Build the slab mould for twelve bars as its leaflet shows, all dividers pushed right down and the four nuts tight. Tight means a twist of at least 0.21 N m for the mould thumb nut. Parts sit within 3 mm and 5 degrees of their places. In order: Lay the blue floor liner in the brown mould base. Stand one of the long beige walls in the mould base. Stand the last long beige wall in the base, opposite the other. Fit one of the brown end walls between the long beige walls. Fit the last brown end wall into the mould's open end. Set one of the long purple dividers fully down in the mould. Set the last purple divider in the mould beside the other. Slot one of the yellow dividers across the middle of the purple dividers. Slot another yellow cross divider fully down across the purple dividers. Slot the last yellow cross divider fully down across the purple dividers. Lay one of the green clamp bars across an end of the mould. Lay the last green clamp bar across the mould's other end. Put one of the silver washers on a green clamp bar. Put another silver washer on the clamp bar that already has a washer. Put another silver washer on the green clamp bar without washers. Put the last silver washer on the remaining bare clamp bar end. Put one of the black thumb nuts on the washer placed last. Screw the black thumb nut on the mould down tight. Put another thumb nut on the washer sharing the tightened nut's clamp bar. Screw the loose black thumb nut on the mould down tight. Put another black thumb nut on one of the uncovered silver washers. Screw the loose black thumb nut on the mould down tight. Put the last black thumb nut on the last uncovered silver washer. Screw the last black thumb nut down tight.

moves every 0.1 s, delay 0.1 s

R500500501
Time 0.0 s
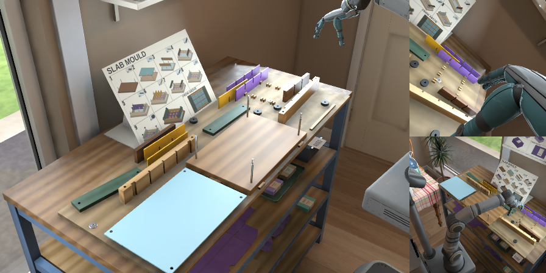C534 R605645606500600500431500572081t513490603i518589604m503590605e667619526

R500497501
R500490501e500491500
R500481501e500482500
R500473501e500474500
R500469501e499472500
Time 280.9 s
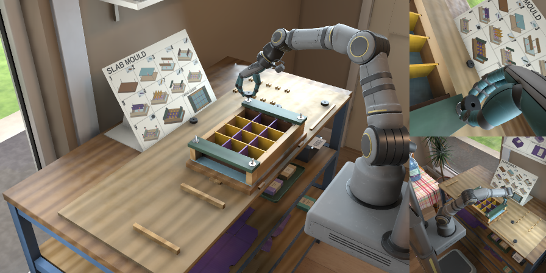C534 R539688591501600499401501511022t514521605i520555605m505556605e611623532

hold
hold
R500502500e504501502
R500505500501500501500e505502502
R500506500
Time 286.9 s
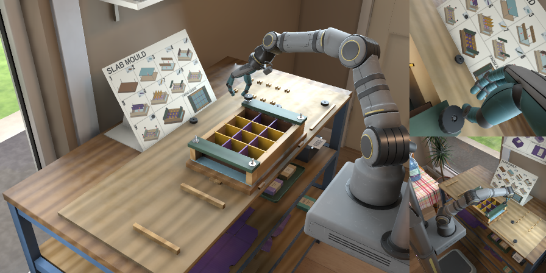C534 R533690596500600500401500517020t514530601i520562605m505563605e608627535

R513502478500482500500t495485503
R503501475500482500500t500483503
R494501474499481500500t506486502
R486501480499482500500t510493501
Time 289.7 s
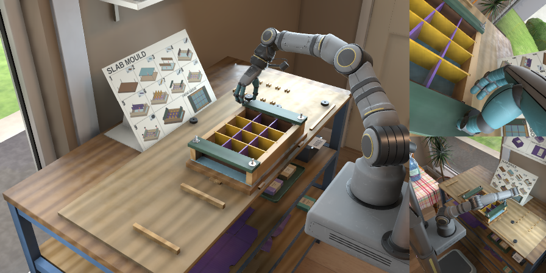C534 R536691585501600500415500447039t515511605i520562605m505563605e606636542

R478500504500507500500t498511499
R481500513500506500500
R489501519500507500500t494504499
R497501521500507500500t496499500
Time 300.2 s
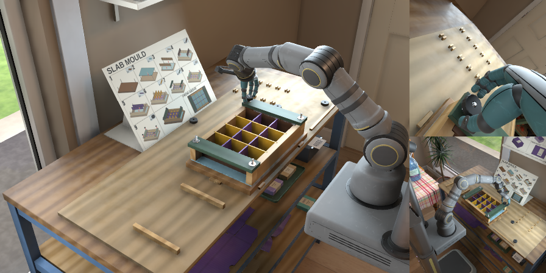C534 R539691592500600500555500584040t512513605i520566605m505566605e575625509

R502477501500501500500
R505474504500502500500
R511478508500504500500
R520492514500507500500
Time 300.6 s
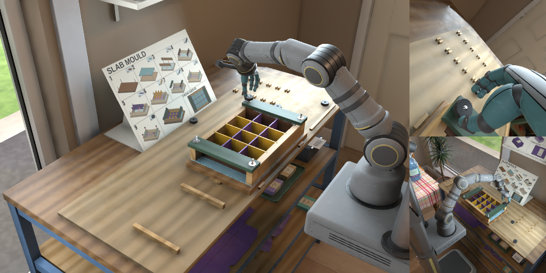C534 R540684592500600500556500583040t512513605i520566605m505566605e577623509

R529509520500510500500
R535524525500512500500
R540533528500514500500
R542537529500514500500
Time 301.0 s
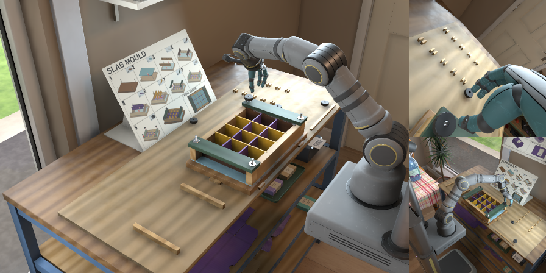C534 R549687599500600500565500576040t512513605i520566605m505566605e577626514

R542539530500515500500
R540537528500514500500
R535535524500512500500
R527528518500509500500
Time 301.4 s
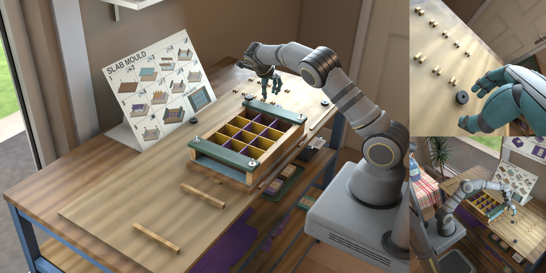C534 R563700608500600500577500564040t512513605i520566605m505566605e577633522

R518521512500506500500
R510513507
R505506504
hold
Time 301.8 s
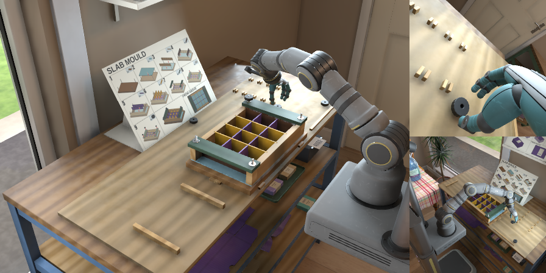C534 R569707612500600500581500559040t512513605i520566605m505566605e577636525

hold
hold
R500501500
R499504500
R499509500501501500500
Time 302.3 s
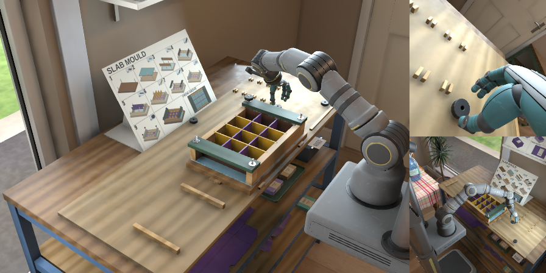C534 R569707612500600500581500559040t512513605i520566605m505566605e577636525

R498514500
R499515500
R499514500
R500510500
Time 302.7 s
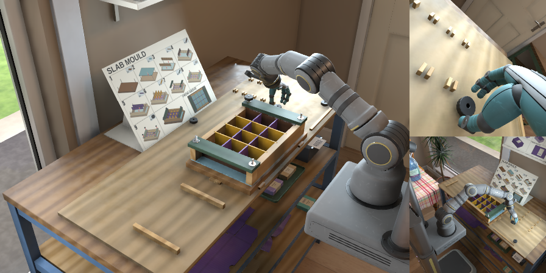C534 R569711612500600501582499558040t512513605i520566605m505566605e576639526

hold
hold
hold
hold
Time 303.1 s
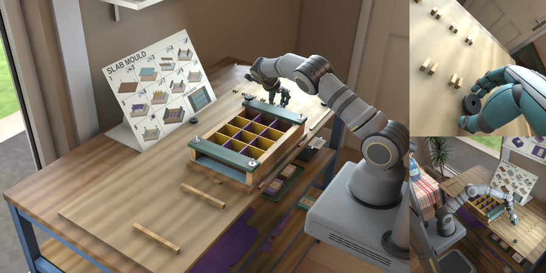C534 R569713612500600501582500558040t512513605i520566605m505566605e575639526

Rt501505500i500495500m500495500
hold
Ri500495500m500495500
Rt500504500i500495500m500495500
Rt500504500i500495500m500495500
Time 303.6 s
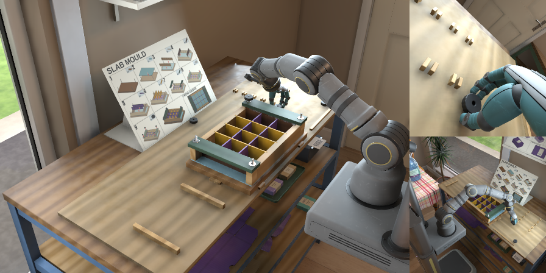C534 R569713612500600501582500558031t513518605i520561605m505561605e575639526

Rt500504500i500495500m500495500
Rt500504500i500495500m500495500
Rt500501500i500499500m500499500
Rt500505499i499498500m500498499
Rt501510498i499497499m500497498
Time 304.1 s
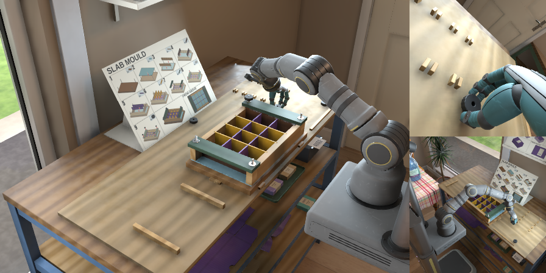C534 R569713612500600501582500558025t513519605i520557606m505557606e575639526

Rt501512497i499495499m500495498
Ri499495498
Rt501512497i499493498m500494498
hold
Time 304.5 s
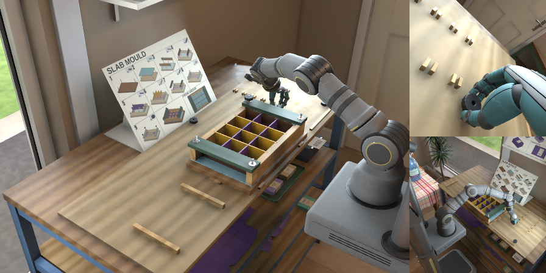C534 R569713612500600501582500558022t513521604i520557605m505556605e575639526

hold
R500497500
R500495500
R500491500
R501488498
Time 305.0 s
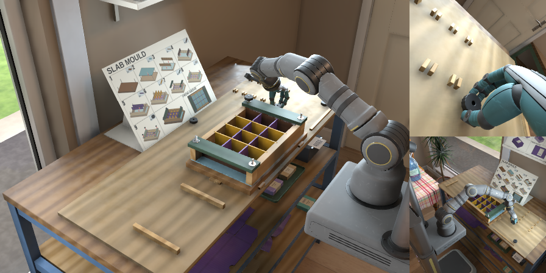C534 R569713612500600501582500558022t513521604i520556605m506556605e576639526

R502481493
R504476485500502500500e507478487
R506471473500503500500
R508469462499505500500
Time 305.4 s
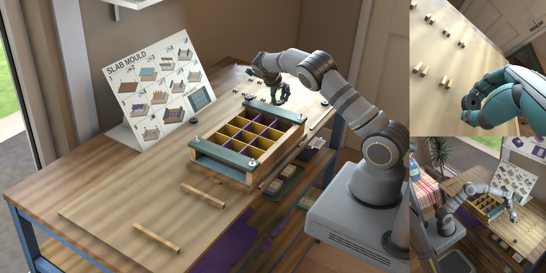C534 R570705608500600501582500557021t513522604i520556605m505555605e577632522

R510469452499506500500
R512470446499507500500m500497499
R512472442500507499500
R512472441500507499500
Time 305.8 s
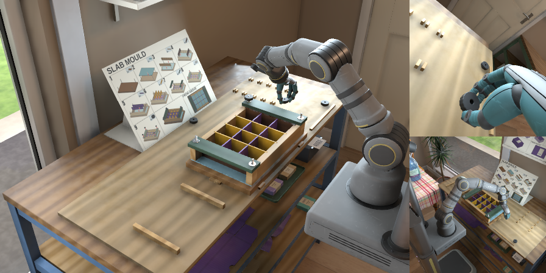C534 R573695591499600501586500551021t512522604i520557605m505554604e583619509

R512473441499507499500
R513473443499507500500
R512475447499507500500
R511478454499506499500
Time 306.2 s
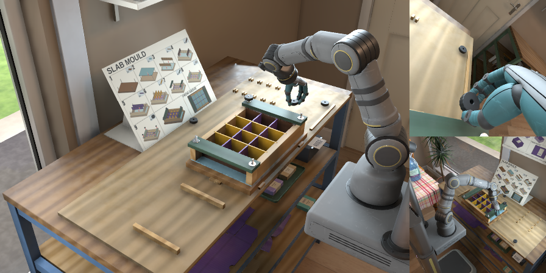C534 R577686572499600501590500544021t512522604i520557605m505554604e595609497

R508483465499505499500
R505488476
R503493487
hold
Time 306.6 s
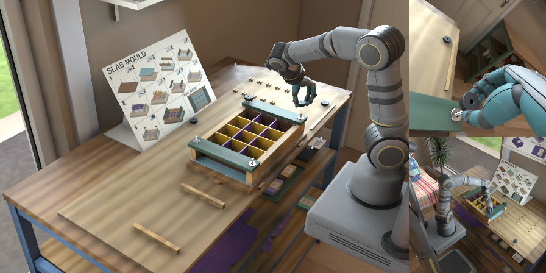C534 R579682562500600501591500541021t512522604i520557605m505554604e603606494

hold
Rm500498500
hold
hold
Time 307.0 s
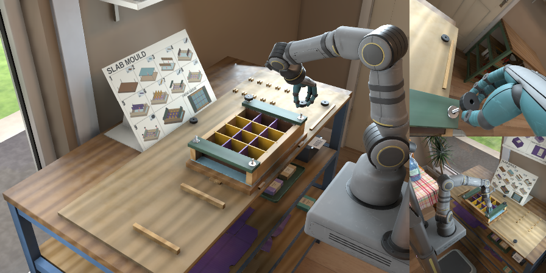C534 R579681561500600500592500540021t512522604i520557605m506554605e604605493

R500506499
R501511497501500501500
R501514496
R501512498
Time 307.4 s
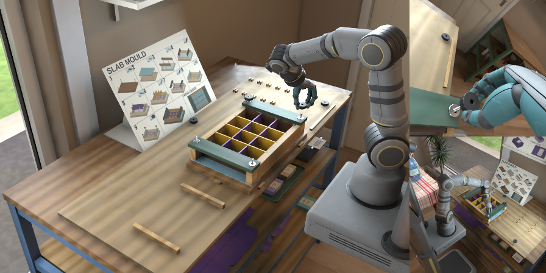C534 R580684561500600501592500540021t512522604i520557605m506554605e604606493

R500509500
R500507501
R500505501
R500504500
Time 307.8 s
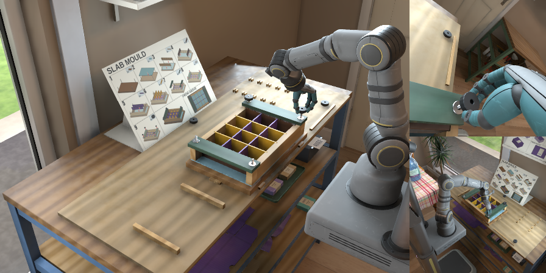C534 R580687560499600501592500540021t512522604i520557605m506554605e603606494

R500504500
R500504501
hold
hold
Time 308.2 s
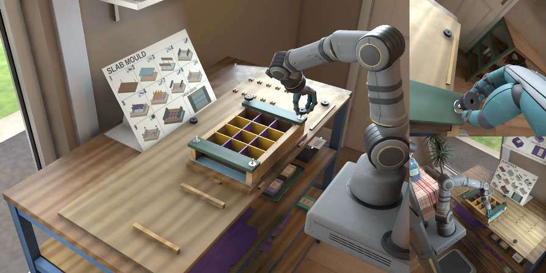C534 R580688560499600501592500540021t512522604i520557605m506554605e602606494

hold
R500500500
hold
hold
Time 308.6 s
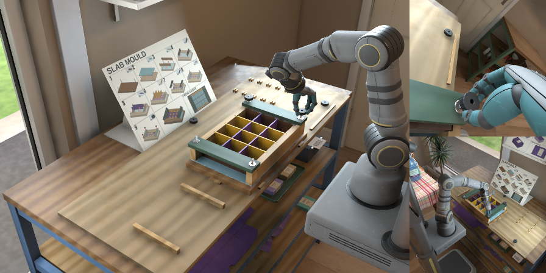C534 R580688560499600501592500540021t512522604i520557605m506554605e602606494

R500503501
R499505501499500500500
R499506501
R500506500
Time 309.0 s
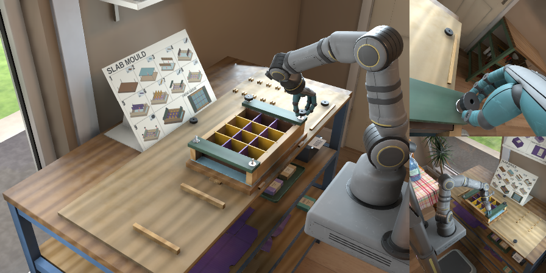C534 R580690561499600501592500540021t512522604i520557605m506554605e601606494

R500504500
R500503500500504499500
R499501500500524500500
R498501500500546500500
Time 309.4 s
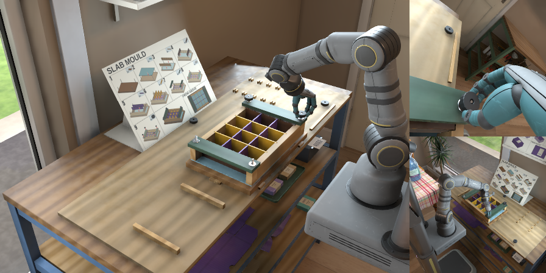C534 R580690560500600501594500534021t512522604i520557605m506554605e599607495

R498501500499563500500
R497501500499570500500
R497501500499572501500
R497501501500568501500
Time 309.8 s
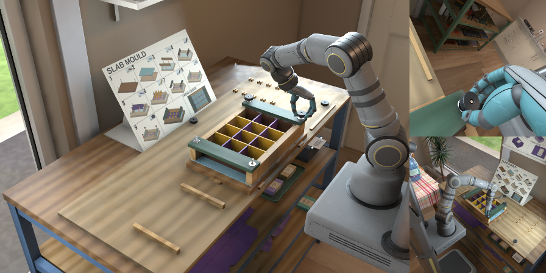C534 R579691560500600501591500460021t512522604i520557605m506554605e585615503

R498501501500549500500
R499500500499526500500
hold
Rt503510498i499492498m499497499
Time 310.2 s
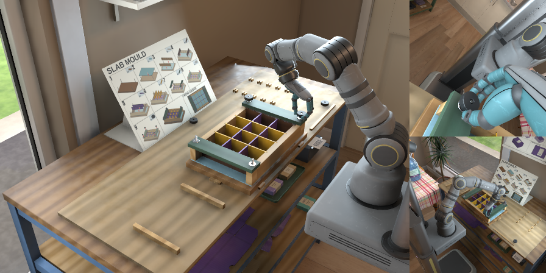C534 R579691561500600500566500425021t513522604i520557605m506554605e582619508

hold
hold
Rt501506499i499496499m500499500
Rt499500500i499500500m501501500
Rt499499500i500501500m501502500
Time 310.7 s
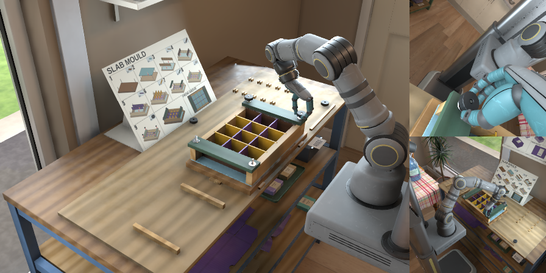C534 R579691560500600500566500425023t513520605i520558605m505554605e582619508

Rt499499500i500502500m500503500
Rt500498500i500502500m500503500
Rt500498500i500503500m500503500
Rt500495500i500504500m500506500
Rt500497500m500506500
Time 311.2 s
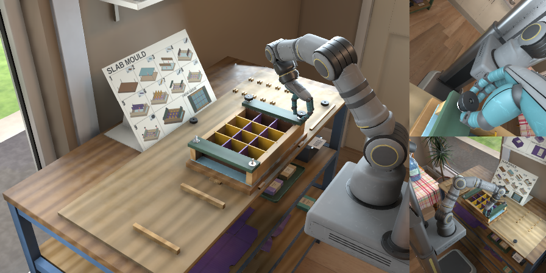C534 R578691560500600500566500425029t513518605i521561605m505558605e582619508

Ri499502500
hold
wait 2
R502500500
R505500498
